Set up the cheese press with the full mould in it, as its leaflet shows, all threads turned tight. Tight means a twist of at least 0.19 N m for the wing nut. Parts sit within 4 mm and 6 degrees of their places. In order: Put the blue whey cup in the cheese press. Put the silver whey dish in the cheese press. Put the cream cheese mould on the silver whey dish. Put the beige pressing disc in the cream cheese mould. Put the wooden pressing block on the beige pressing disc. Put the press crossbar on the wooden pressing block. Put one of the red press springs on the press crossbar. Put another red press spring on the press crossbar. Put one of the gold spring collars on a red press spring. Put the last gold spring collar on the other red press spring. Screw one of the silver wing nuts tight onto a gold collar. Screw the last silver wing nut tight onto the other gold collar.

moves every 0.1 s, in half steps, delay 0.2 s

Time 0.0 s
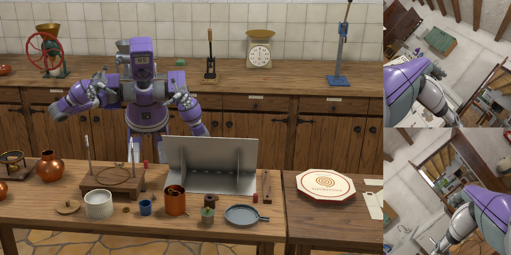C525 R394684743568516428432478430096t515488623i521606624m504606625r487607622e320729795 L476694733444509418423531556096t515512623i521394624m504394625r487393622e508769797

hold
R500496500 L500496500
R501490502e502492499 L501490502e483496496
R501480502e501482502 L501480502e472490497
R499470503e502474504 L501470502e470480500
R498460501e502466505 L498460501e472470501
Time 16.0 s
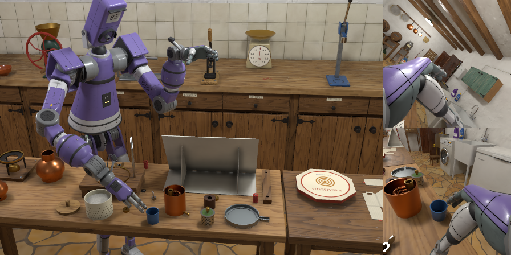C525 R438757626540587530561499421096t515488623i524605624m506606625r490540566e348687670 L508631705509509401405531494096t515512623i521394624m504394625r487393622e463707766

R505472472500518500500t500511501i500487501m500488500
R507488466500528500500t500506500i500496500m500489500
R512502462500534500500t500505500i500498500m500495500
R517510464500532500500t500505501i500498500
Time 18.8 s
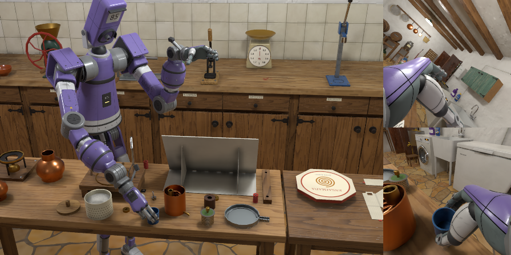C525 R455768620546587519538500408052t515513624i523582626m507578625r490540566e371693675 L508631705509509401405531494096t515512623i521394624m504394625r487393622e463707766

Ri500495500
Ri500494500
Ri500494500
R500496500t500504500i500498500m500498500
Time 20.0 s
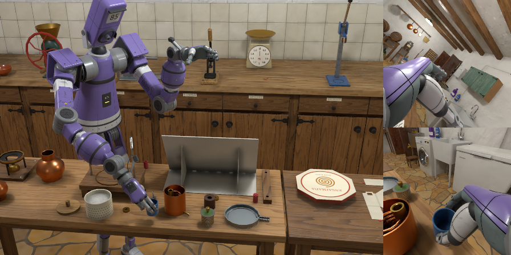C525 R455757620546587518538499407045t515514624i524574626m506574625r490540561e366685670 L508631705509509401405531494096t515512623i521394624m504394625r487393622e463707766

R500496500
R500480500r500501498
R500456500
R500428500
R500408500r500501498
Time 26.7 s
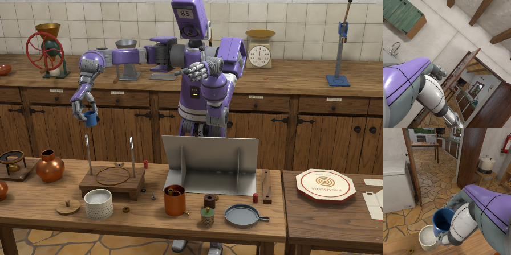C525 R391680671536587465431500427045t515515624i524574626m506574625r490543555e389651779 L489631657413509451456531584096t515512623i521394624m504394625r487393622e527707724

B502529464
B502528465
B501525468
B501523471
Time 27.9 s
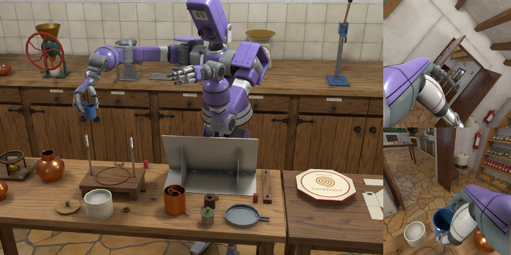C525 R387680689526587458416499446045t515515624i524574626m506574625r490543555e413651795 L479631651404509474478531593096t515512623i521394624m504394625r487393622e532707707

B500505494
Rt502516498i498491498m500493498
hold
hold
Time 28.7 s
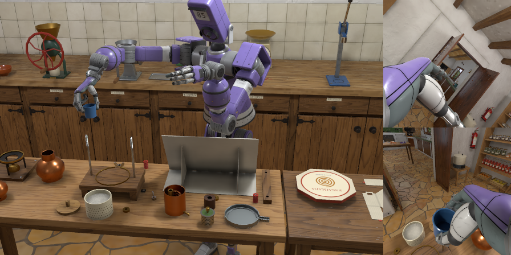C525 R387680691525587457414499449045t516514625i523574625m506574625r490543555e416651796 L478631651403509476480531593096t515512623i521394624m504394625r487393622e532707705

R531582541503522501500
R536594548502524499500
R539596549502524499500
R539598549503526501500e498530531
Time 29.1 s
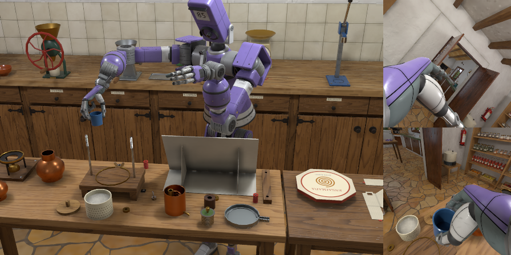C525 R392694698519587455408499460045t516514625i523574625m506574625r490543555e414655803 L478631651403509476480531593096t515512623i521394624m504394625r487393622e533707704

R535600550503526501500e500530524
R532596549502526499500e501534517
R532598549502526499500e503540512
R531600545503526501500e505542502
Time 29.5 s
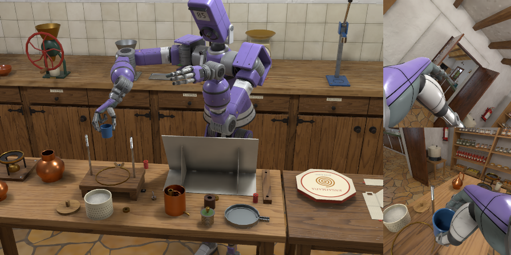C525 R400715708510588454403499478045t516514625i523574625m506574625r490543555e414662810 L479631650403509476480531593096t515512623i521394624m504394625r487393622e532707704

R528602540503526501500e508546492
R529608522503526501500e511552469
R530608500502526499500e514558448
R525598472500524500500e520560426
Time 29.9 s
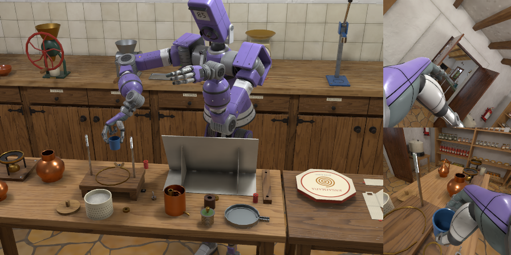C525 R406736717501589454400499496045t516514625i523574625m506574625r490543555e415671811 L479631651403509476480531593096t515512623i521394624m504394625r487393622e533707705

R518588457503522501500t500516498i500492499m500494499e528558418
R512572462e527546436
R506552480e521530467
R502530495e510514489
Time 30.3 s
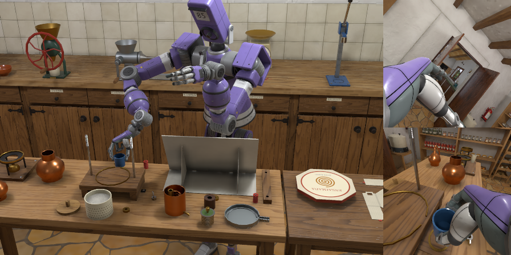C525 R410756711493589456401499512045t515514625i523574626m506574625r490543555e419683797 L478631650403509476480531593096t515512623i521394624m504394625r487393622e532707704

hold
hold
hold
R499506503
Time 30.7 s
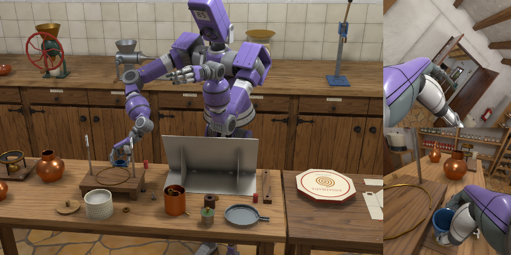C525 R411761710493589456401498513045t515515624i523575626m507575626r490543555e422687793 L478631651403509476480531593096t515512623i521394624m504394625r487393622e533707705

R498512505502502499500
R498516505
R500514500
R500512500
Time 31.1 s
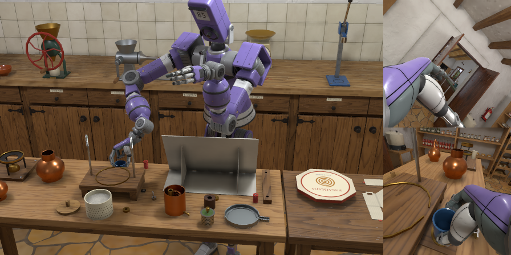C525 R410763710493590456401499513045t515515624i523575626m507575626r490543555e422687793 L478631651403509476480531593096t515512623i521394624m504394625r487393622e533707705

R500508500
R500506500
R502506499
hold
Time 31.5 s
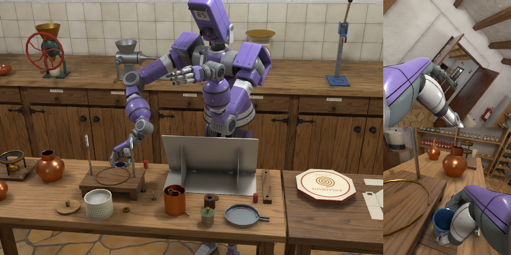C525 R410765710493590456401499513045t515515624i523575626m507575626r490543555e423689793 L479631651403509476480531593096t515512623i521394624m504394625r487393622e533707705

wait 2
Rt501508499i499496499m500496499
R500498500t499500500i500499500m500499500
Rt500499500i500501500m500501500
Rt500499500i500502500m500502500
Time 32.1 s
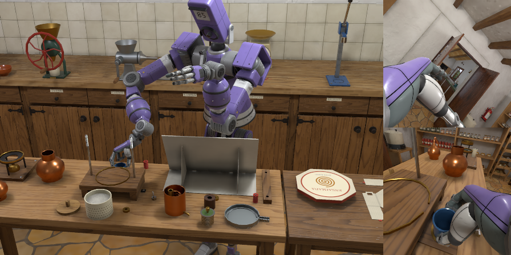C525 R410766710493590456401499513046t515514624i523575626m507575626r490543555e423689792 L478631651403509476480531593096t515512623i521394624m504394625r487393622e533707705

Rt500499500i500503500m500503500
Rt500498500i500503500m500503500
Rt500493500i500509500m500509500r500499504
Rt501494500r500499505
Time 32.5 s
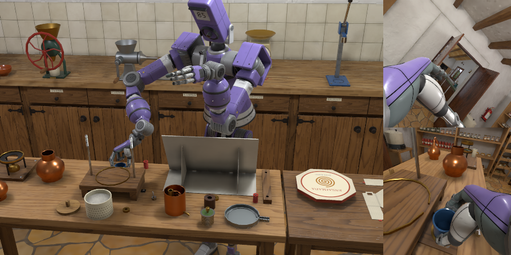C525 R410765710493590456401499513051t514512625i523577626m507577626r490543555e423689792 L479631651403509476480531593096t515512623i521394624m504394625r487393622e533707705

Rt501497500r500499505
Rr500499506
R500492500t500501500r500499505 L508506499499500498500t500495501i500505501m500505500r500505500e515504494
R500474500r500499504 L523518497497502493500t500490501i500510501m500511500r500511500e546514480
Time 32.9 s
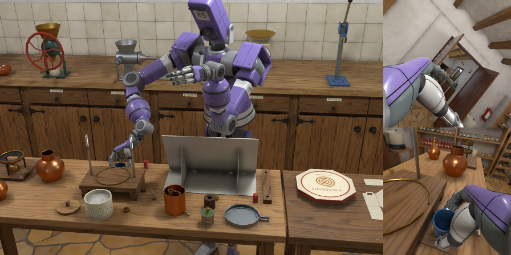C525 R410765710493590456401499513064t515507625i523586626m507585626r490542561e423689792 L479631651403509476480531593096t515512623i521394624m504394625r487393622e533707705

R501452506r500499502 L543536494493504488500t500489501i500512501m500512500r500512500e593524468
R504432520 L564554492490506482500t500487500i500512500m500512500r500512500e630530467
R510422539501500502500r500500501 L579566492489506479500t500488500i500511500m500512500r500512500e639532483
R517426560 L586568491488508477500t500488500i500511500m500512500r500512500e628530503
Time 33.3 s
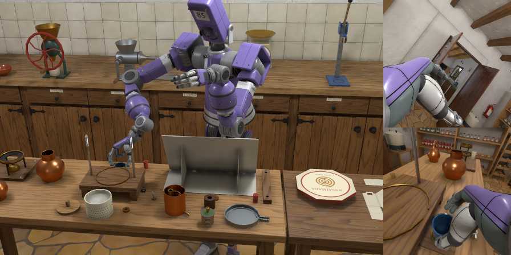C525 R410759711493590456401499514064t515508625i523586626m507586626r490540565e422687794 L484636650404514477484535592081t515501624i521406626m504405625r488405622e542709701

R519432574 L586570491487508475500t500487500i500511500m500512500r500512500
R518434582e485458576 L585572489486508473500t500488500i500512500m500512500r500512500
R519438579e489460575 L583576490489508474500t500490500i500512500m500512500r500512500
R519442574e494464572 L583576490489508474500t500491500i500512500m500512500r500512500
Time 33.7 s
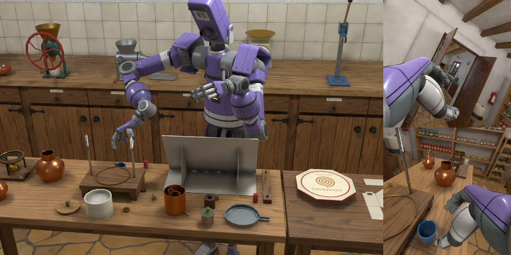C525 R414743724492590457401498513063t515508625i523586626m507586626r490540566e417679806 L502651648406529480495545589051t515486624i521420626m504420625r488420622e569716701

R518454566 L579578492489508474500t500491500i500511500m500512500r500511500
R514460553 L582576493487508475500t500490500i500506500m500505500r500505500
R508476534 L580580493487508475500t500499499i500503499r500504500
R504490514 L576580495487506475500t501486496i500510497m500505498e569500559
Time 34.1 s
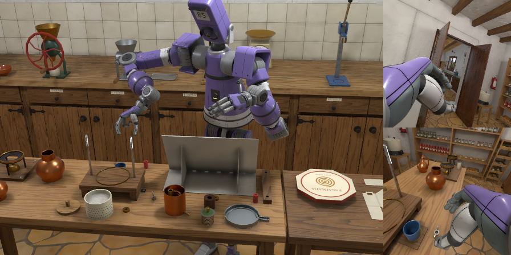C525 R418732739492590456401498513064t515508625i523586626m507586626r490540566e416672820 L519668646412544482509553584025t515475625i521435626m504435626r488434622e594718710

L576584495487506475500t500498500i500501500m500502500e556500558
L575586496487508475500t501488498i500506499m500503499e546498556
L573586497486508473500t502480492i499511496m500506498e538496551
R500500500 L568588496488508473500t500502500i500499500m500500501e526498545
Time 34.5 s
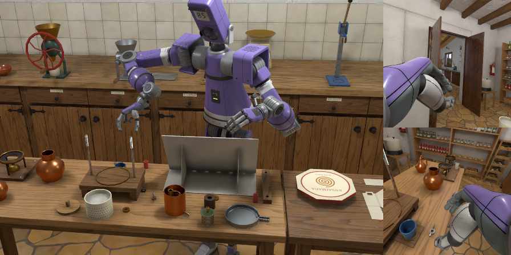C525 R419730742492590457401498513063t515508625i523586626m507586626r490540566e416670825 L536685645420557482523558578012t516466623i521440624m504438625r488436622e609718722

L567594495488508473500t499510503i500493502m500498501
L562596493486508473500
L557598490487508475500
L552598488487508475500
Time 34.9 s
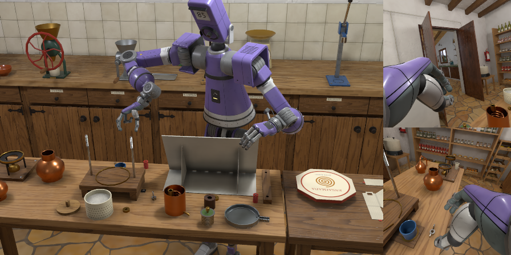C525 R419730742492590457401498513063t515508625i523586626m507586626r490540566e416670825 L551704644430569480538559571012t516466623i521439625m504438625r488437622e615718732

L546602484486506473500
L540604482486506473500
L535608480488508473500
L531608480488508473500
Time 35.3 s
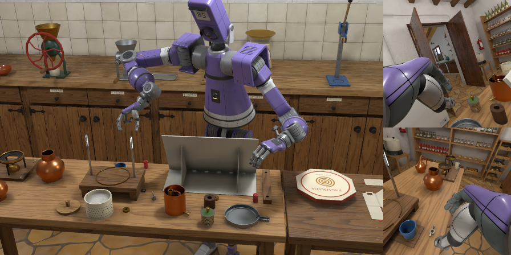C525 R419730742492590457401498513063t515508625i523586626m507586626r490540566e416670825 L561725641442578476551558563016t515469624i521437625m504437625r488437622e615719736

L526608480486506473500
L521606482488506477500
L511592484492506482500
L500570489495502489500
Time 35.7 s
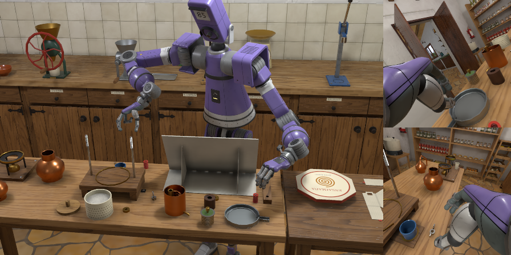C525 R419730742492590457401498513063t515508625i523586626m507586626r490540566e416670825 L568748637455585471564553555017t515469624i521437625m504437625r488437622e612721735

L493546494
L495522498
L497504499
hold
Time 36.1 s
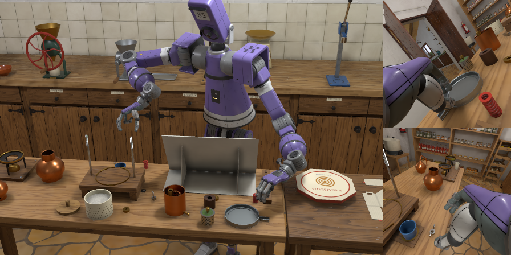C525 R419730742492590457401498513063t515508625i523586626m507586626r490540566e416670825 L568761635460587470569550553017t515469624i521437625m504437625r488437622e607723733

hold
L491512500
L480526500
L471538499
L466542497
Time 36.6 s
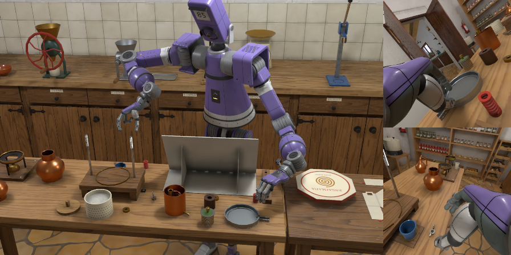C525 R419730742492590457401498513063t515508625i523586626m507586626r490540566e416670825 L567763635460587470569550553017t515469624i521437625m504437625r488437622e605724732

L469540498
L476532500t500497500i500503500m500502500r500503500
L487518499t500495500i500505500m500505500r500505500
L497508499i500505500r500505500
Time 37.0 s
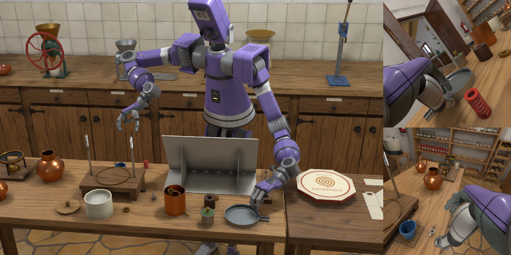C525 R419730742492590457401498513063t515508625i523586626m507586626r490540566e416670825 L561770635460587470569550553017t515469624i521437625m504437625r488437622e600726731

L500506500t500503500i500505500m500505500r500505500
Li500505500m500505500r500501500
Li500505500m500505500
Lt500504501i500506500m500505500
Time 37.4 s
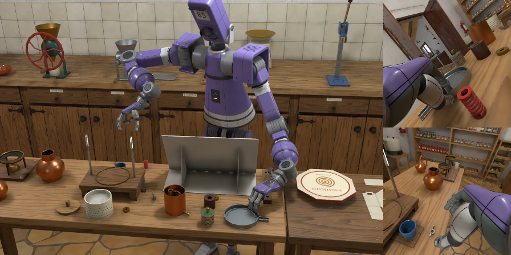C525 R419730742492590457401498513063t515508625i523586626m507586626r490540566e416670825 L560772635460587469569550553006t515463624i521442626m504442625r487441622e599727731

Lt500497500i500504498m500501499r500502499
Lt502483494i499511494m500504497r500503499
Lt504471486i499518490m501508495r501505498
Lt504469484i499520490m501510495r501505498
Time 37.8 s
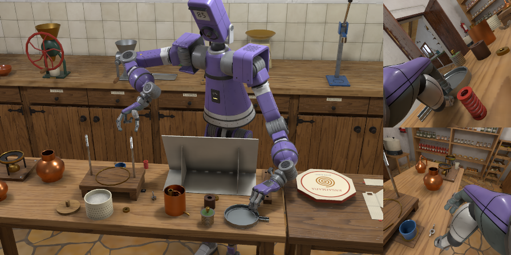C525 R419730742492590457401498513063t515508625i523586626m507586626r490540566e416670825 L560772634460587469569550553003t515464623i521446626m504446626r487442622e599727731

Lr501506498
L500498500i502520491m500511495r500505498
L500484500
L500464500i500521490m500510495
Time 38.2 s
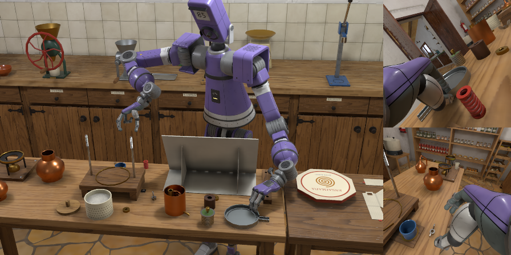C525 R419730742492590457401498513063t515508625i523586626m507586626r490540566e416670825 L560773635461587469569550553000t516461622i518447625m505446625r488442621e599727731

L501448497
L500446500
L500464500
Lt500472486
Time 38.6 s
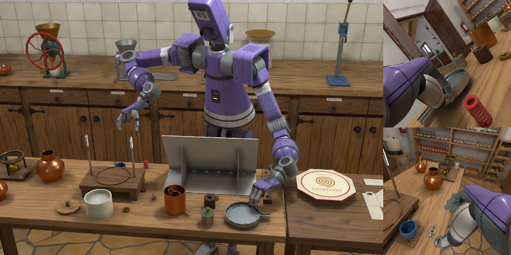C525 R419730742492590457401498513063t515508625i523586626m507586626r490540566e416670825 L560767635461587470569550553000t518461622i521446626m503447625r488444621e601726732

hold
hold
L500478500
L500454500
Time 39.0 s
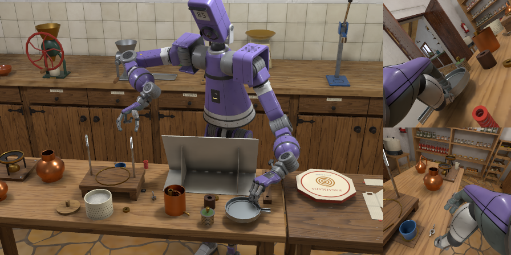C525 R419730742492590457401498513063t515508625i523586626m507586626r490540566e416670825 L560762634461587470569549553000t518461622i522446626m503447625r488444621e603725732

L500426500498504501500
L501410502498506501500
L502394499498506501500t499472486i497522489
L500390500501506502500
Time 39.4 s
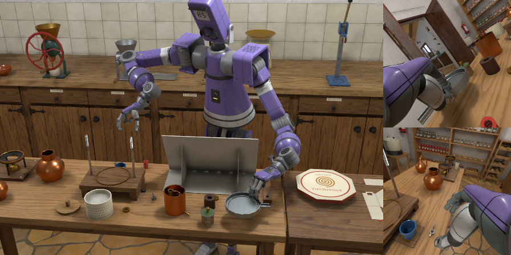C525 R419730742492590457401498513063t515508625i523586626m507586626r490540566e416670825 L560754635460587470569550552000t518461622i522446626m503447625r488444621e606723732

L498390501501508502500
L496388502498508501500
L490388502498506501500
L481392506500506500500t498472486
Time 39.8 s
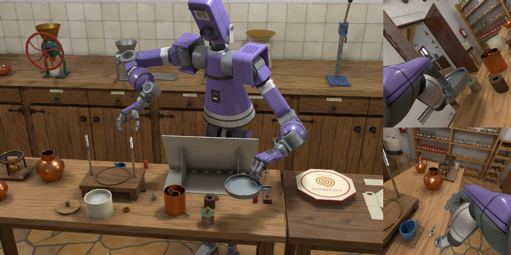C525 R419730742492590457401498513063t515508625i523586626m507586626r490540566e416670825 L560732635459587472571550549000t518461622i522446626m503447625r488444621e614717728

L468392512501508502500
L457400517499508503500
L442408523499506503500
L431418528498506501500
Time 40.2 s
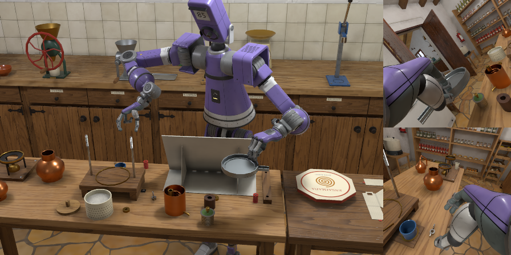C525 R419730742492590457401498513063t515508625i523586626m507586626r490540566e416670825 L556710636458587474574549546000t517461622i522446626m503447625r488444621e619709720

L420430531498508501500
L414442533501508502500
L410452535501506502500t497472486i497522488m501510494
L405456537499506503500
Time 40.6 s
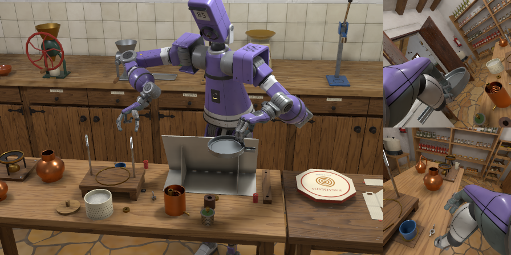C525 R419730742492590457401498513063t515508625i523586626m507586626r490540566e416670825 L542693641457587476576550542000t517461622i522446626m503447625r488444621e619701712

L405462537498506501500
L412466534498506501500
L429474527499506503500
L449480518
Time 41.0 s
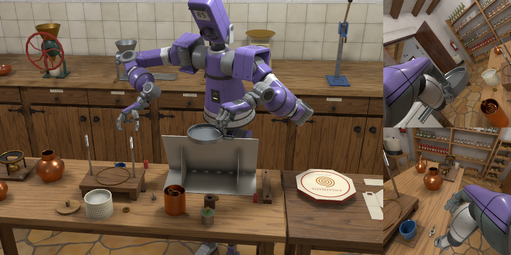C525 R419730742492590457401498513063t515508625i523586626m507586626r490540566e416670825 L523684649456587478578549539000t517461622i522447625m503447625r488444621e616693702

L474490509
hold
hold
Lt496471486m502511494r501503499
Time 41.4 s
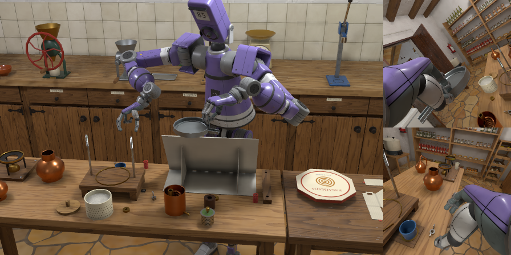C525 R418730742492590457401498513063t515508625i523586626m507586626r490540566e416670825 L512680653455587479579550537000t517461622i522447625m503447625r487444621e610691695

hold
B500499501
L500498500 B500497502
B500495504
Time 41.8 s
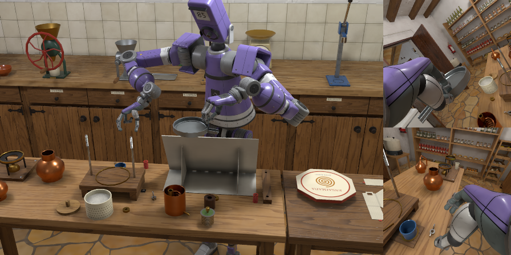C525 R419730742492590457401498513063t515508625i523586626m507586626r490540566e416670825 L512680653455587479579550536000t516462623i522447625m503447625r488444621e610691696

B501493506
B501491508
B501488509
B501486511
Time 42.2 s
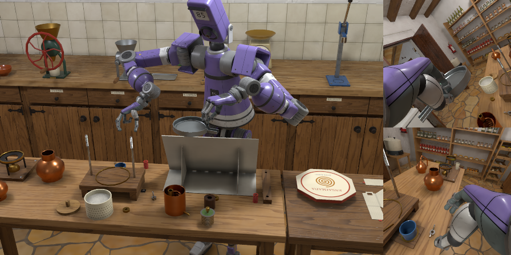C525 R418730742493590457401498512063t515508625i523586626m507586626r490540566e414670824 L512679654455587478578550537000t516462623i522447625m503447625r488443621e609691697

B502484513
B502483514
B502481516
B502479517
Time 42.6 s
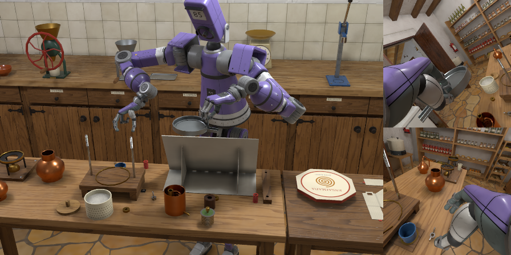C525 R414730741494590456400498509063t515508625i523586626m507586626r490540566e408670824 L511679656456587477577550540000t516462623i522447625m503447625r488443621e607691702

B503476519
B503475520
B503474522
B503472523
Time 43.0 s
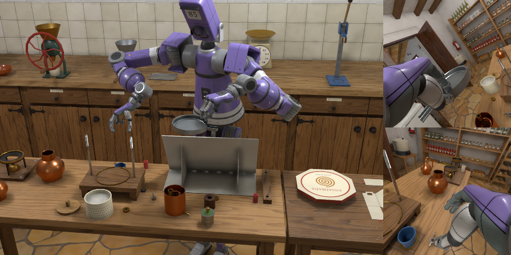C525 R409730739496590456400498504064t515508625i523586626m507586626r490540566e399670822 L510679660457587475575550543000t516462623i522447625m503447625r488443621e604691711

B503470524
B503468526
B504467527
B504465528
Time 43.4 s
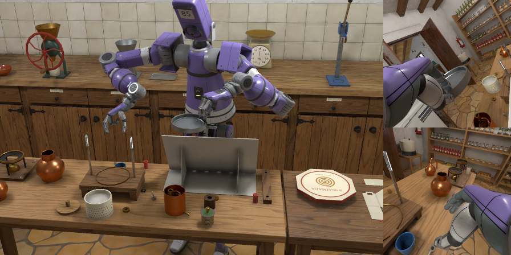C525 R403730737499590456400498498064t515508625i523586626m507586626r490540566e387670819 L509680664458587472572550548000t516462623i522447625m503447625r488443621e599691721

B504464529
B504463530
B505462530
Lt496471485i498521489m502512493r500503499 B505461532
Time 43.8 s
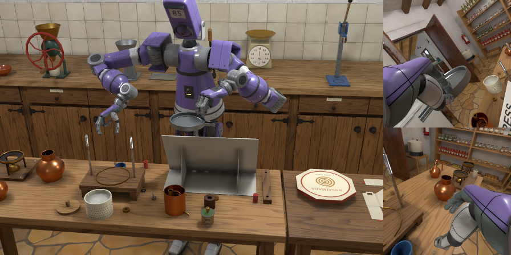C525 R394730734503590456401498490063t515508625i523586626m507586626r490540566e373670814 L506680669461587469568550554000t516462623i522447625m503447625r488443621e591691734

B505461532
Li498521489m501511494 B504460533
Lm498508495r500504499 B505459533
B505459533
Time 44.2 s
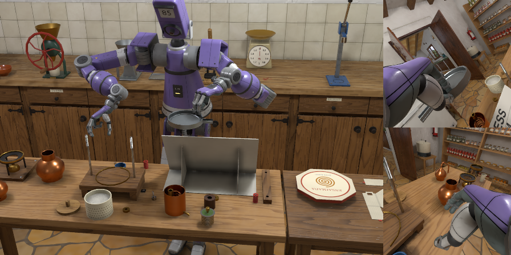C525 R386730729507590457402498481063t515508625i523586626m507586626r490540566e357670807 L502679675464587465563550560000t515461623i520447625m507447625r488443621e582691747

B505458534
Lm499510494r501507497 B505458534
B505458534
B505457535
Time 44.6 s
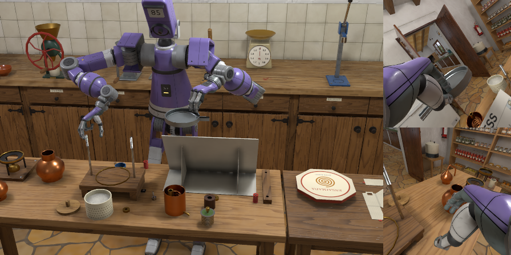C525 R377730724511590457404498472063t515508625i523586626m507586626r490540566e341670798 L498680681467587462557550565000t514461622i521447625m505446625r487442622e570691760

Lt499472486m501512494r501506498 B505458535
B505458535
B505458534
B505457535
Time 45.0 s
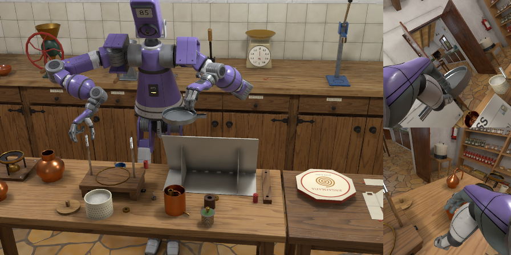C525 R368730717515590459408498462063t515508625i523586626m507586626r490540566e325670787 L493679687471587459550550571000t513461622i521447625m504447625r488442622e557691772

B505458533
B505459533
B505459533
B505460533
